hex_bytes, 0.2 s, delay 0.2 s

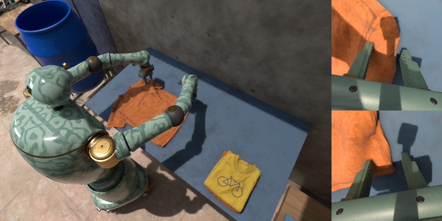R 70 995 659, -1 100 0, 60 1 80, 44. L -201 991 866, 0 100 -1, 60 1 80, 44. Base. Camera 1020, -7 85 52, 100 8 0

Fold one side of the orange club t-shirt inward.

80080080080080080098780080080080080080099D800800800
